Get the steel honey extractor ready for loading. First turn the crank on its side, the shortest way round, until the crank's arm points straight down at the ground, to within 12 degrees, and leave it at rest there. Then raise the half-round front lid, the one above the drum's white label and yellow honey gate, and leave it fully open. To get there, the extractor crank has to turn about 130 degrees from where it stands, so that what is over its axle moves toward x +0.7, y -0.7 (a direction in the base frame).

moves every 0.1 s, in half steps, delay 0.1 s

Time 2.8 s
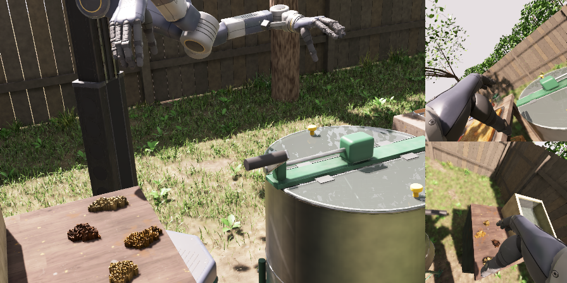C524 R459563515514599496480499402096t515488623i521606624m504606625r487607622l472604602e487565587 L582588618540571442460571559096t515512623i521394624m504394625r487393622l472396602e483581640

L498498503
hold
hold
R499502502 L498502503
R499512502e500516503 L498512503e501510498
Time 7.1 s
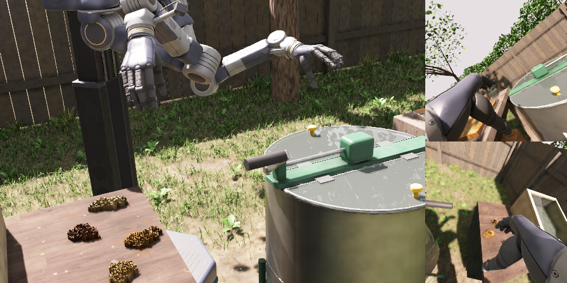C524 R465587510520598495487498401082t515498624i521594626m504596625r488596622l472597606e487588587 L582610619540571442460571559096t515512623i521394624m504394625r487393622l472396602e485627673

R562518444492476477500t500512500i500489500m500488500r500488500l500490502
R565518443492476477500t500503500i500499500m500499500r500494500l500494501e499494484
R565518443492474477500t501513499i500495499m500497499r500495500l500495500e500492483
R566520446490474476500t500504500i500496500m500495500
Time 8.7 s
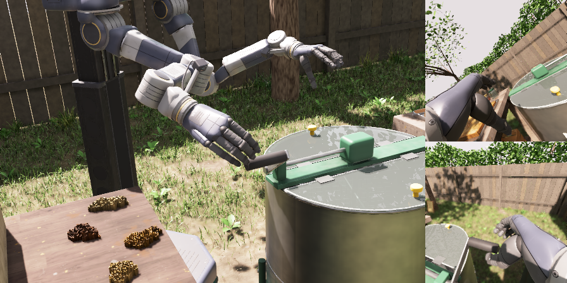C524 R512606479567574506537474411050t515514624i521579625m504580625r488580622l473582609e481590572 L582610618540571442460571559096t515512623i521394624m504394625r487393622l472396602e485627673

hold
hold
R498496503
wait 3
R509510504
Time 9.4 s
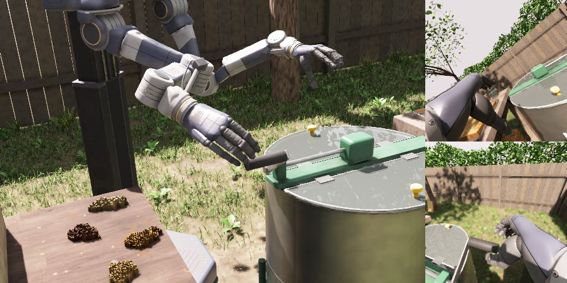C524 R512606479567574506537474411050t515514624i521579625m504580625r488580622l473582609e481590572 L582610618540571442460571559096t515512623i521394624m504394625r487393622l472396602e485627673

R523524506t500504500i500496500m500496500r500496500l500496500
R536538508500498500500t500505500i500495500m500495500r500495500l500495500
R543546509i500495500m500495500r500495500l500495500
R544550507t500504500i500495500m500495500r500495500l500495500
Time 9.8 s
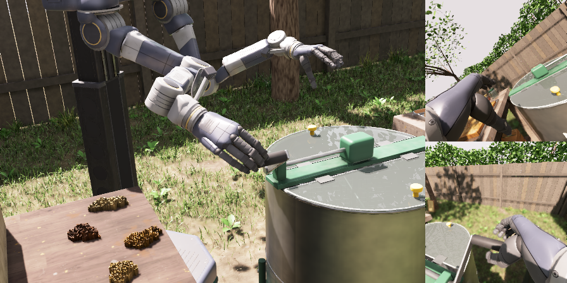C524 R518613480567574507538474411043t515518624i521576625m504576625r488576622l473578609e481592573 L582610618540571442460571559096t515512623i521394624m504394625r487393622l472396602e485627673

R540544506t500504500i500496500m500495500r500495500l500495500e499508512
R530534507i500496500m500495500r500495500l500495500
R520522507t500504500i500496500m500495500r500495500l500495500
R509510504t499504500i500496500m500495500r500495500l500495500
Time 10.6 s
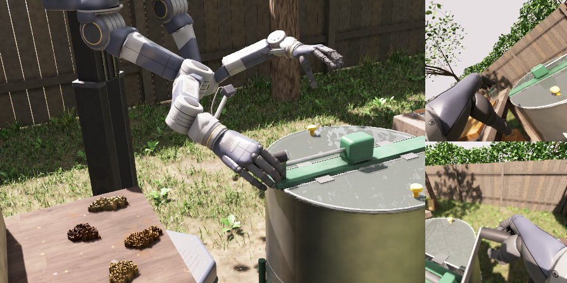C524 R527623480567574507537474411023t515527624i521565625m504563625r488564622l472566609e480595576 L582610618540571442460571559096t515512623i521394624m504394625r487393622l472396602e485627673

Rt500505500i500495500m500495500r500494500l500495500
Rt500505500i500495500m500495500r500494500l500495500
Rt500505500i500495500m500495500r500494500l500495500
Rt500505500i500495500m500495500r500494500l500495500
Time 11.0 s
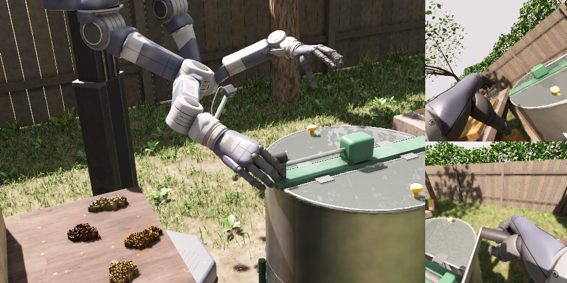C524 R527623480567574507538474411010t515533624i521560625m504557625r488557622l472559609e480595576 L582610618540571442460571559096t515512623i521394624m504394625r487393622l472396602e485627673

Rt500505500i500495500m500495500r500495500l500495500
Rt500505500i500495500m500496500l500496500
Rt500505500i500496500
Rt500505500i500499500
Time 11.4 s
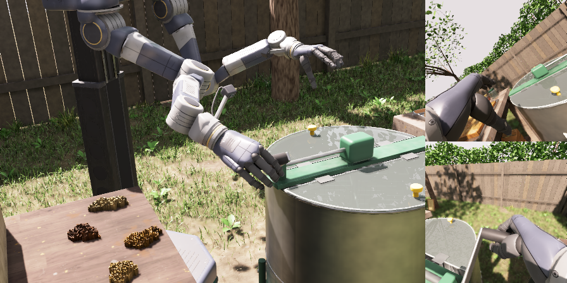C524 R527623480567574507537474411000t515539625i521556626m504551625r488551622l472554609e480595576 L582610618540571442460571559096t515512623i521394624m504394625r487393622l472396602e485627673

R499500502t500507498i500494498m500498499r500496500l500496500
R499502502t502516493i499488495m500496498
R500508497500500500500t503525487i499483493m500493496
R502514494503500500500t503525486i498483492
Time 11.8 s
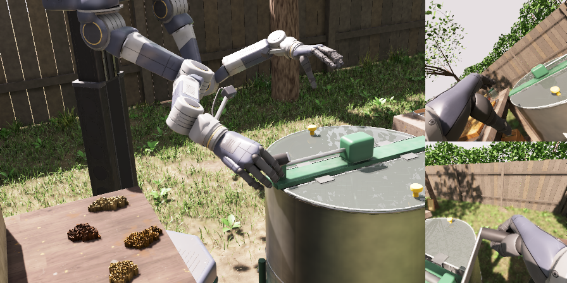C524 R527623480567574507537474411000t516545623i521554625m504550625r488548622l472550609e480595576 L582610618540571442460571559096t515512623i521394624m504394625r487393622l472396602e485627673

R503520490t503523488i498483493m501493497
R505528486504500501500t504522488m501494497
R507538487506500502500i502482492
R508546489506500502500
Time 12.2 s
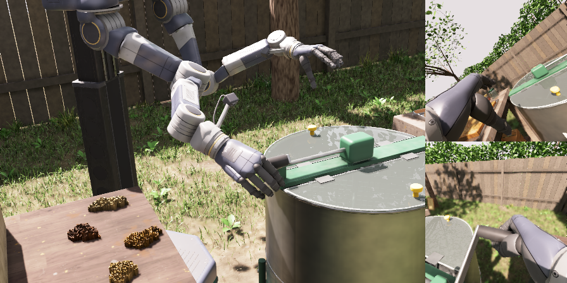C524 R527628477566574509538477410000t515547622i520554626m504548624r488547622l472549609e479596573 L581610618540571442460571559096t515512623i521394624m504394625r487393622l472396602e485627673

R509560491506500502500
R506576495509500501500
R505588503512500501500e485516487
R500598514510500500500t503519491i498485494m501495498e483522496
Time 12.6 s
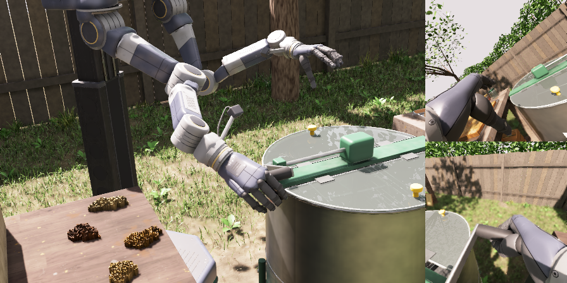C524 R528636474563577511539482410000t515548621i522553625m504548624r488547622l472549609e476596568 L582610619540571442460571558096t515512623i521394624m504394625r487393622l472396602e485627673

R496598529510500497500t502510495i498491496m501497499
R491592543508502496500t500501499i498495498m501500500
R490578555506504495500t499494501i498499500m500502501r500504500l501504500 L497496505
R487560562503506495500i499499500
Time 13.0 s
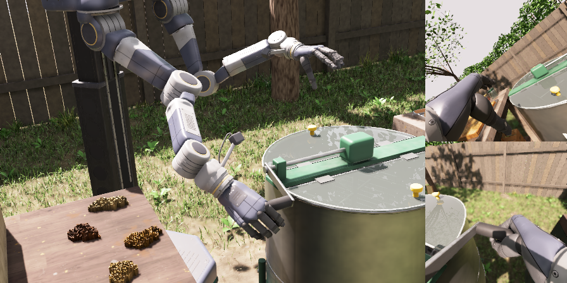C524 R526654477560578520541491409000t515547622i522553626m504548624r488547622l472549609e472600565 L582611617540571442460570559096t515512623i521394624m504394625r487393622l472396602e485627673

R485546563502506497500l500503500 L497496510
R482538553503506500500m500501500r500497500l500497500
R480530545504504501500t501505498i500495498m500499499
R483520537504502501500t503522492i499490496m500495498e504514535 L500500497500500500500
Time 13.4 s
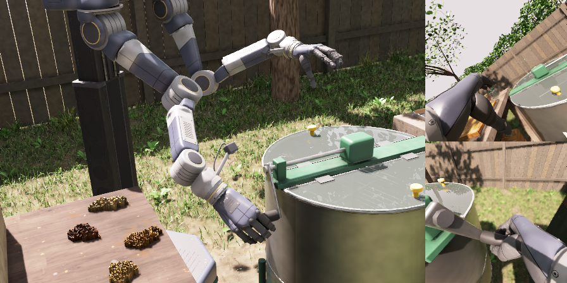C524 R523664491561577522539495408003t513533624i521552626m504549625r487549622l472551609e472607575 L581610619540571442460571558096t515512623i521394624m504394625r487393622l472396602e485627673

R485514528504502501500t505539484i499485493m501493496e506508529
R488508516504502501500t505541484 L503502492
R494506505506502502500i498495497
R493500503506500502500i496496498
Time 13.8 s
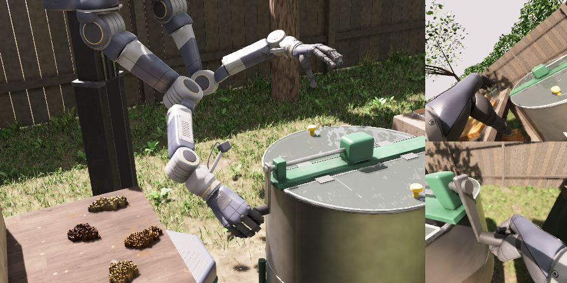C524 R519668500560577522538497408000t514538623i524543622m505545622r488547622l473549609e472611585 L582610619540571441460571558096t515512623i521394624m504394625r487393622l472396602e486627673

R493498503t505531486
R494496505504498501500t505527488i496490495
R493496510t505524489i498485492
hold
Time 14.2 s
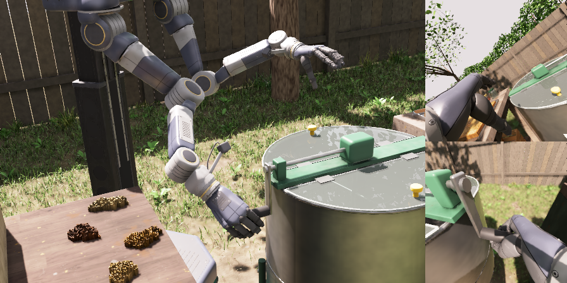C524 R518668500560576524538499407000t513544623i521550625m505549624r488547622l473549609e472612587 L582610618540571442460570559096t515512623i521394624m504394625r487393622l472396602e486627673

R493496513i498483491
R495496511500500500500t505526487i498487494
Ri498488494
hold
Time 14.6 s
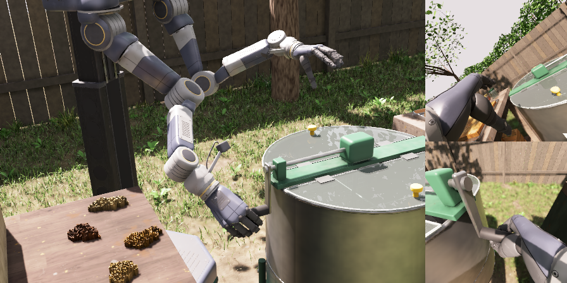C524 R518668502559577525539501408000t513544623i521549624m505549624r488547622l473549609e472612587 L582610618540571442460571558096t515512623i521394624m504394625r487393622l472396602e485628673

hold
Rt506527486
R502496494
L500500497
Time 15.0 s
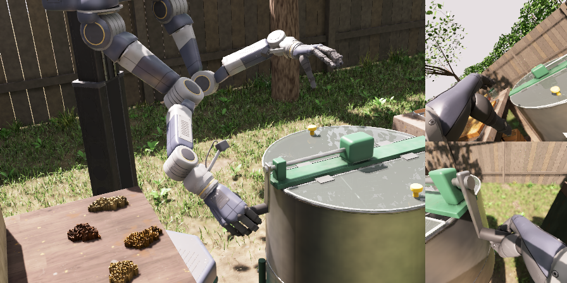C524 R517668503559577525539500408000t513544623i521549624m505549624r488547622l473549609e472612588 L582610619540571442460571558096t515512623i521394624m504394625r487393622l472396602e485628673

hold
hold
hold
Rt505526486
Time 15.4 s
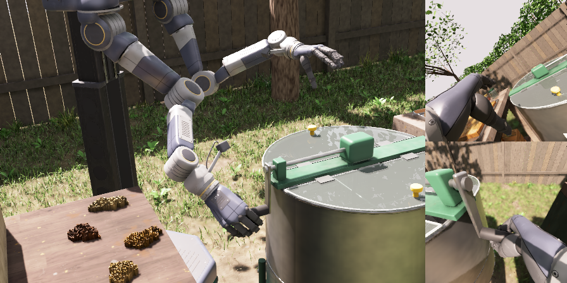C524 R518668502559577525539500408000t513545623i521550624m505549624r488547622l473549609e472612587 L582610618540571442460571559096t515512623i521394624m504394625r487393622l472396602e485628673

Ri498487494
Rt505525487
L498498503
R498498503t507526487i501485493
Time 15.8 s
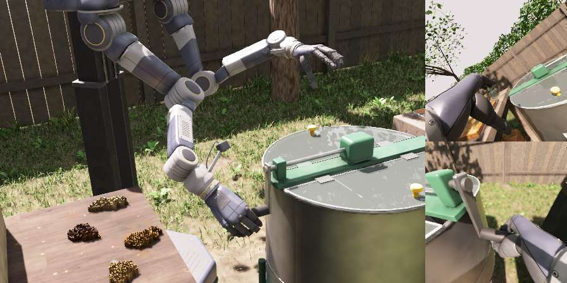C524 R518668502559576525539500408000t512544623i518551624m505550625r488547622l473549609e472612587 L582610618540571442460571558096t515512623i521394624m504394625r487393622l472396602e485628673

hold
hold
Rt503524487i494488494
hold
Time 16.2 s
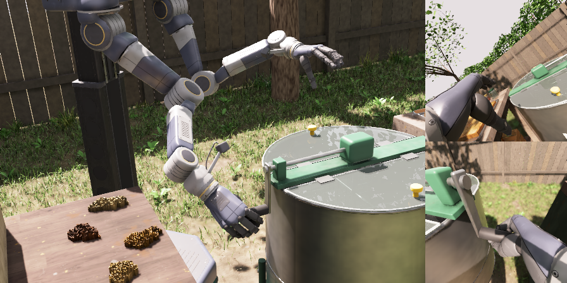C524 R517669502559577525538500408000t515547622i526548624m505549624r488547622l473549609e472612587 L582610618540571442460571559096t515512623i521394624m504394625r487393622l472396602e485628673

Rt503519490m500494497
R498496499t503508497i502493498m500497499
R494496498t503499500i506497499m500499499
Rt503498500i506499499m500501499r500502500l500502500 L498498503
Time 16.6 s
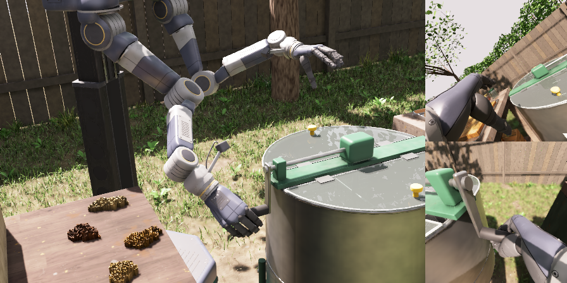C524 R518668502560576525539500408000t513547622i522551625m504550625r488547622l473549609e472612587 L582610618540571442460571558096t515512623i521394624m504394625r487393622l472396602e485628673

Rt501497500i502502499m500503499r500504500l500504500
Rt500496501i502504500m501504500r500505500l500505500
Rt500485502i501511500m500510501r500514500l500518501
Rt500471502i499519501m500520501r500522500l499519500 L499500502
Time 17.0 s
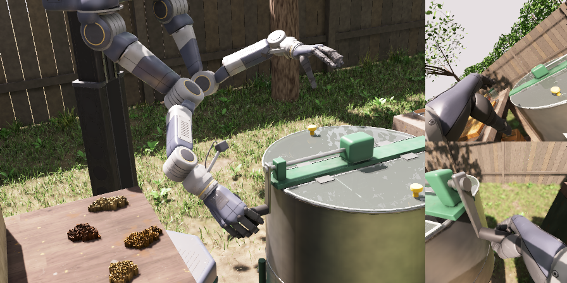C524 R517668502560576525539500408000t515544622i526554624m505553624r488551622l473554609e472612587 L582610618540571442460571558096t515512623i521394624m504394625r487393622l472396602e485628673

Rt500474502i497518501l500520500
Rt500485501i498514501m500513500r500510500
Ri497507500m500508500r500508500l500508499
Ri497503500
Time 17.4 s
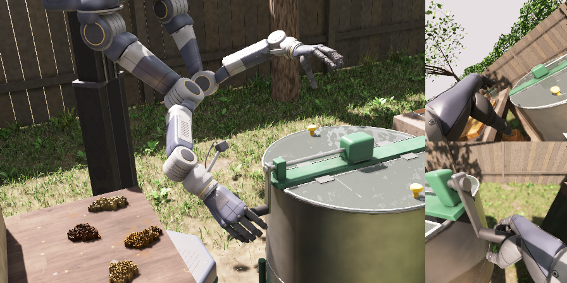C524 R517668502559577525539500408041t515517624i524574625m504573625r488572622l472576610e472612587 L582610618540571442460571558096t515512623i521394624m504394625r487393622l472396602e485628673

Ri497501500
hold
R491486499
R480468493
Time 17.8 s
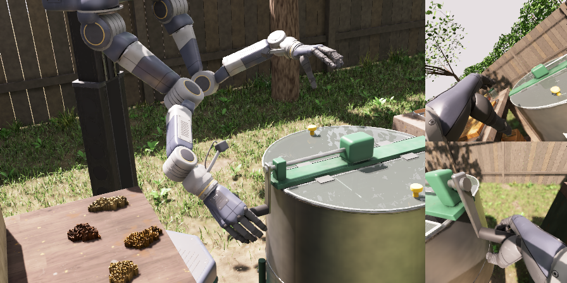C524 R517668502559577525539500408044t515517624i521576625m504577625r488577622l472579609e472612587 L582610618540571442460571558096t515512623i521394624m504394625r487393622l472396602e485628673

R465448487498498499500
R452434485497498498500e505488486
R461434499489492495500e503494500
R479444522479484492500e497508518
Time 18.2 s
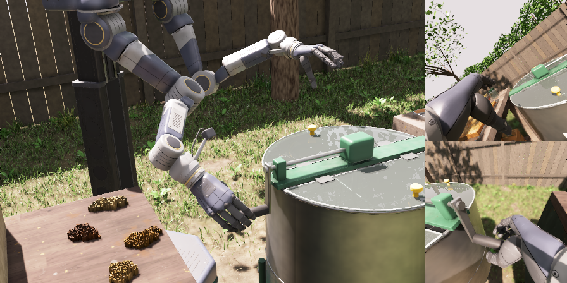C524 R509656499560576524540497408044t515517624i521576625m504577625r488577622l472579609e473611586 L582610618540571442460571558096t515512623i521394624m504394625r487393622l472396602e485627673

R493454537473478490500
R500458544471478489500
R503458547471480489500
R506460546471480492500
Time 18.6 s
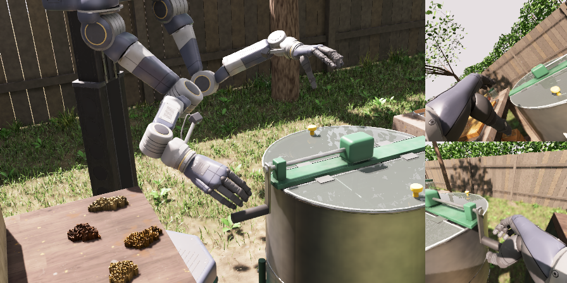C524 R508646506562576517552476418044t515517624i521576625m504577625r488577622l472579609e471614592 L582610618540571442460571558096t515512623i521394624m504394625r487393622l472396602e485627673

R508462547471480492500
R510464549471480492500e488512533
R512464548472478495500
R513464546471478496500
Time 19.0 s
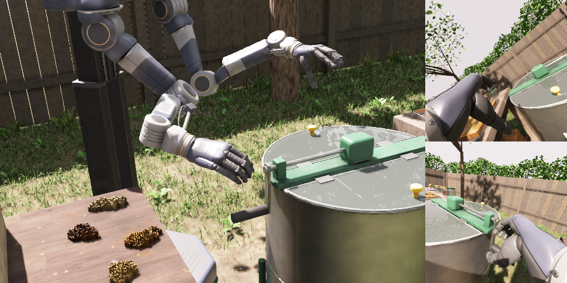C524 R510638516564576509561456435044t515517624i521576625m504577625r488577622l472579609e468618601 L582610618540571442460571558096t515512623i521394624m504394625r487393622l472396602e485627673

R515468548471480496500
R520470548471480496500
R523470546471480496500
R526472546470480498500e485504524
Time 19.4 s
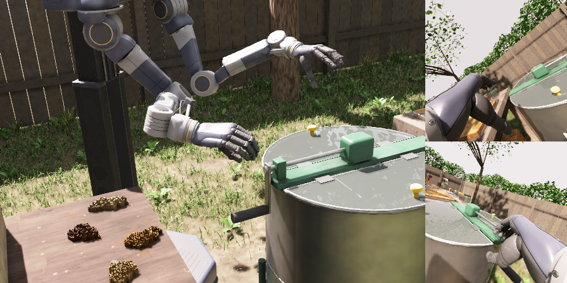C524 R515631526565576502569442457044t515517624i521576625m504577625r488577622l472579609e463621608 L582610618540571442460571558096t515512623i521394624m504394625r487393622l472396602e485628673

R530478548470480501500e487504522
R532480548470480501500e486506520
R535482544470480501500
R536484543472480502500
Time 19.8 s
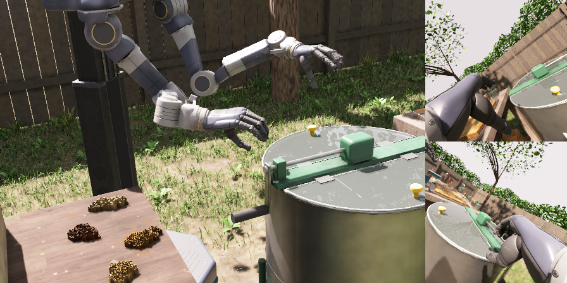C524 R522626536565576494574435482044t515517624i521576625m504577625r488577622l472579609e460622613 L582610619540571442460571558096t515512623i521394624m504394625r487393622l472396602e485627673

R537486544470480503500
R537490544470480503500
R540492543470480503500e497500508
R540492543471480506500e503496507
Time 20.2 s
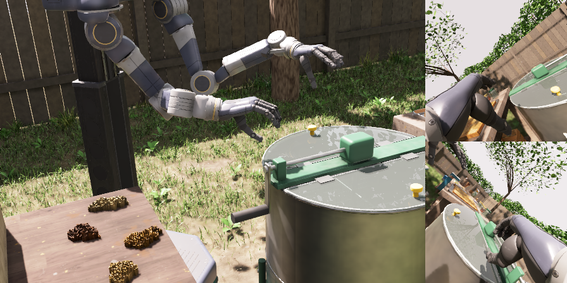C524 R530624545564575487577436509044t515517624i521576625m504577625r488577622l472579609e456624615 L582610619540571442460571558096t515512623i521394624m504394625r487393622l472396602e485627673

R540492543470480508500e503496502
R540494543470480508500e503498502
R541496542473482507500e506496502
R540496541471482509500e510494500
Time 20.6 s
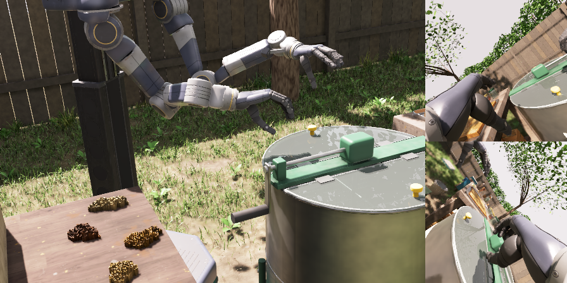C524 R540622554562575479577446534044t515517624i521576625m504577625r488577622l472579609e456623616 L582610619540571442460571558096t515512623i521394624m504394625r487393622l472396602e485627673

R539496542471480509500e513492499
R539496542473480510500
R540498543472480512500
R539500542472482512500
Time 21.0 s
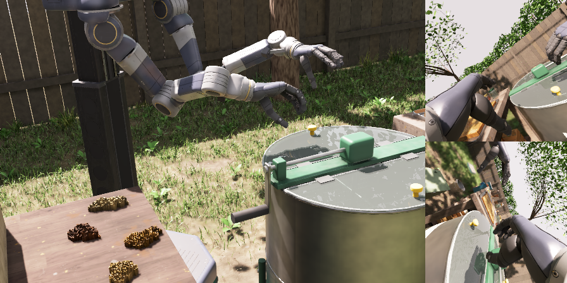C524 R549622563560575472574462555044t515517624i521576625m504577625r488577622l472579609e459622617 L582610619540571442460571558096t515512623i521394624m504394625r487393622l472396602e485627673

R539500542473482513500
R537502544474480516500
R537504544474480516500e527478504
R535508540475482514500e524478505
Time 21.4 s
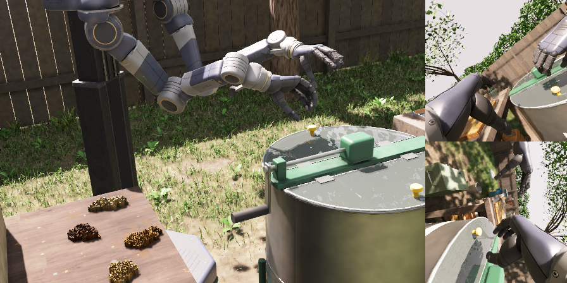C524 R558623572556575464568484572044t515517624i521576625m504577625r488577622l472579609e463619616 L582610619540571442460571558096t515512623i521394624m504394625r487393622l472396602e485627673

R526512533481486513500
R515516520486490510500
R506510509492494504500
R500502503
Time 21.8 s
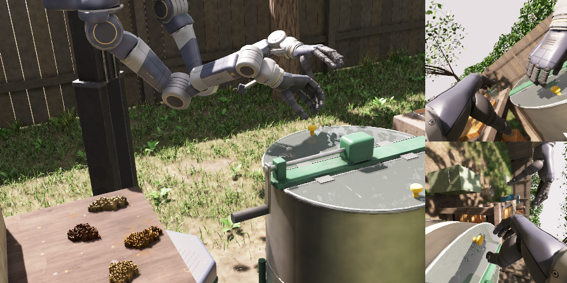C524 R564626578553574459561500579044t515517624i521576625m504577625r488577622l472579609e466616617 L582610619540571442460571558096t515512623i521394624m504394625r487393622l472396602e485627673

hold
hold
R498514499
R500528500
R501540498
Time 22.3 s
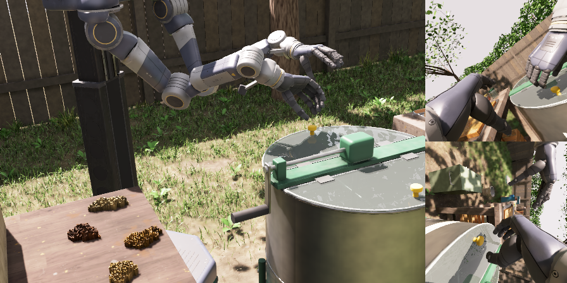C524 R564627578553574459561500579044t515517624i521576625m504577625r488577622l472579609e466616616 L582610619540571442460571558096t515512623i521394624m504394625r487393622l472396602e485627673

R501544498t500505500i500496500m500496500r500495500l500494500
R500536497t500506500i500495500l500493500
R500524497t500506500i500495500m500495500r500495500l501494500
R498512499t500505500i500495500m500496500r500494500l501494500
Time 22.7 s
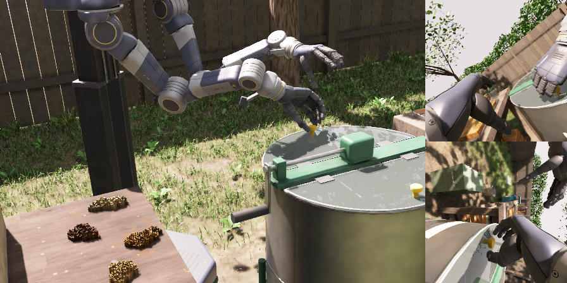C524 R565636578553574459561500579038t515521625i521573625m504574625r488573622l472574609e463619615 L582610619540571442460571558096t515512623i521394624m504394625r487393622l472396602e485627673

Rt500504500i500495500m500496500r500494500l500495500
Rt500504500i500495500m500496500r500494500l500495500
Rt500505500i500495500m500496500r500494500l500495500
Rt500505500i500495500m500496500r500494500l500496500
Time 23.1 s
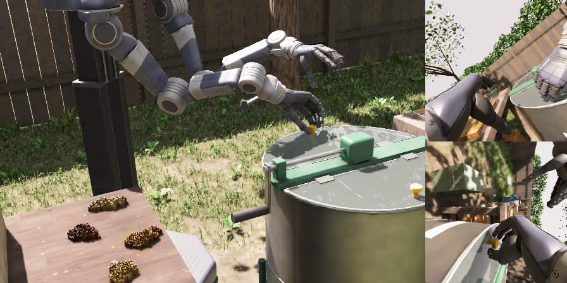C524 R565638578553574459561500579027t515526625i521567625m504569625r488566622l472568609e462620615 L582610619540571442460571558096t515512623i521394624m504394625r487393622l472396602e485627673

Rt499500500i500495500m500496500r500494500l500496500
Rt500499500i500494500m500496500r500494500l500496500
Ri500499499m500496500r500494500l500496500
Ri500500499m500495500r500494500l500496500
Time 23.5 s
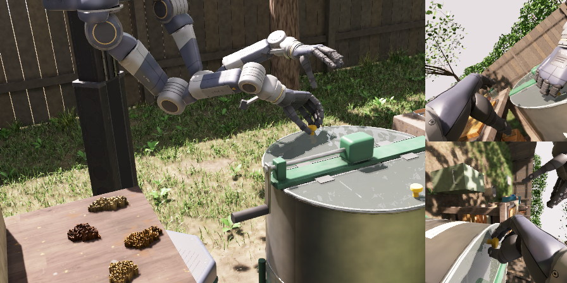C524 R565638578553574459561500579021t515527625i521562626m504564625r488559622l472562609e462620615 L582610619540571442460571558096t515512623i521394624m504394625r487393622l472396602e485627673

Rt500503499i500498499m499500500r500497500l500497500
Rt501513497i500493499m500499499r500501500
Rt501522494i499488497m500496498
Rt502523493i499487496m500494498
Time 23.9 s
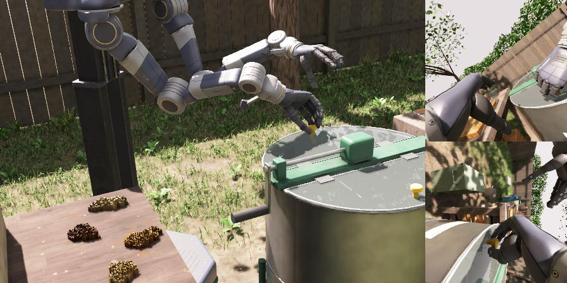C524 R565638578553574459561500579019t515528624i521560625m504563625r488554622l472558609e463620615 L582610619540571442460571558096t515512623i521394624m504394625r487393622l472396602e485627673

Ri499487495m500493497r500499500l500499500
R500490500504498501500t501521492i499486495m501492497l500498500
R500478497509498501500e522482501
R500462493518500503500t501523492 L491500496
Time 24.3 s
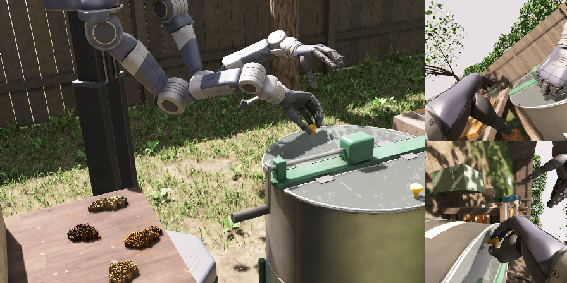C524 R565637577553575461560499580015t516531624i521559625m504562625r488555622l472557609e463619615 L582610619540571442460571558096t515512623i521394624m504394625r487393622l472396602e485627673

R504446488525502506500t501526491i499485495m500491497 L479502488
R508436479531502505500t502529489i499484494m500491496 L466506476498502499500
R511430471535502506500t502530488i499483493m500491496 L451512462498506499500
R514432463537504507500m501490496 L442516451498506499500
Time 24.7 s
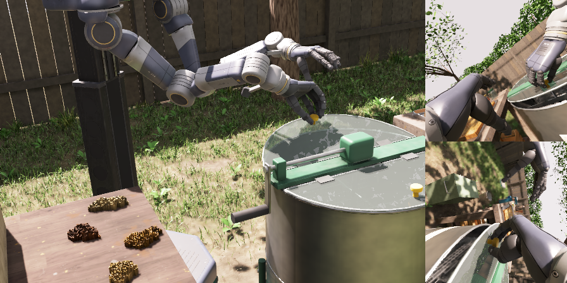C524 R566627575550583474561487578014t516531624i522558625m504562625r488555622l472556609e472612612 L578611616540570441460571558096t515512623i521394624m504394625r487393622l472396602e482629674

R516434457537504507500 L437518443500506500500
R519440452534504507500 L437518437500506500500
R520446448534506507500e540428433 L439518434498508499500
R521454446534506507500e530430430 L444516430498508499500
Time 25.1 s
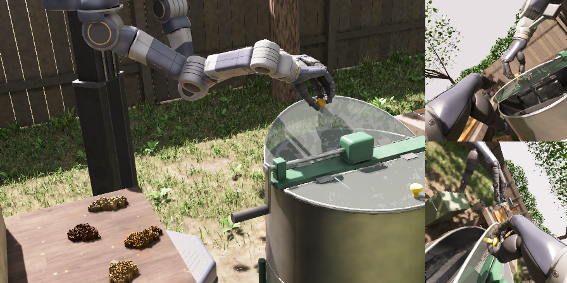C524 R569614567545589497564469570013t517531624i522557625m504562625r488555622l472556609e483598601 L565615604537570439463571560096t515512623i521394624m504394625r487393622l472396602e474632676

R520462448530506507500 L448516428498506499500
R516472457523506506500 L450516425498506499500
R510482468514504505500 L457516423498506499500
R506490482508502503500t499528488i498486494m500490495 L465512421498506499500
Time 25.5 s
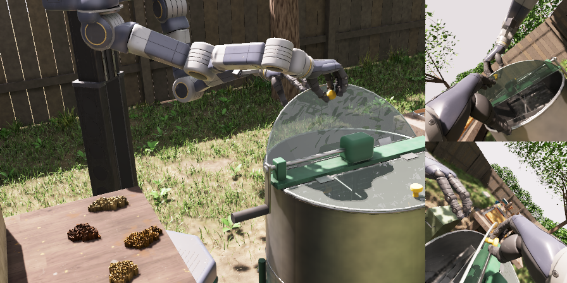C524 R573605557541590517569458559012t517532624i522557625m504562626r488555622l472556609e488585586 L553619587535569436467572561096t515512623i521394624m504394625r487393622l472396602e470633676

L477510422498506499500
L488508427
L500504438
Rm501489494 L504500454
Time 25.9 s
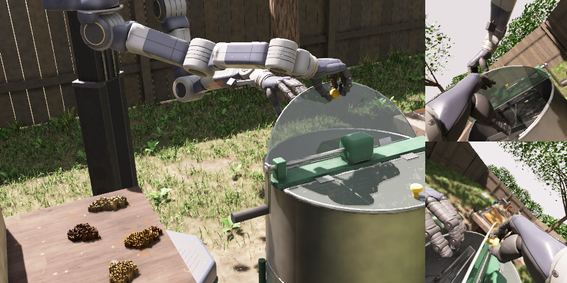C524 R574604555539590520570456556012t517532624i522557625m503562626r488555622l472556609e488582582 L548622570532568435470573561096t515512623i521394624m504394625r487393622l472396602e471631670

L506500467
L506498482
Rt498527489
hold
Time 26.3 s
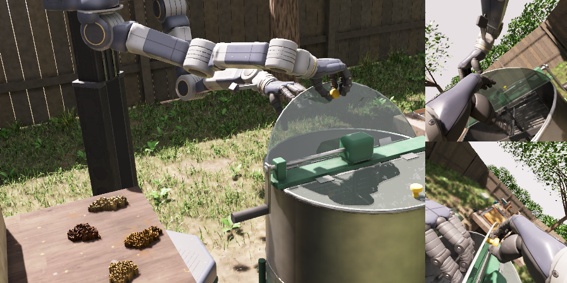C524 R574604555540590520570456556012t517532624i522557625m503562625r488555622l472556609e488582582 L549622562532568435470573561096t515512623i521394624m504394625r487393622l472396602e474628665

hold
R497498500t498514495i499493497m501494497 L500498497
R496496499t501500500i500499500m500499500 L501496496
R496494499t500499500i500501500m500501500r500502500l500502500 L500494497500502500500
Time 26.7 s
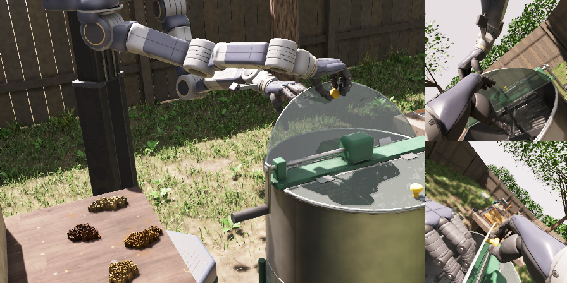C524 R574604555539590520570456556013t517532624i521558625m504562626r488555622l472556609e488582582 L550622561532568434470573561096t515512623i521394624m504394625r487393622l472396602e474627664

Rt500498500i500502500m500502500r500503500l500503500
Rt499497499i500503499m500503499r500505500l500505500
Rt499493500i500509500m500507499r500508499l500509500
R498498503t498485500i500517500m500515499r500518500l499517501
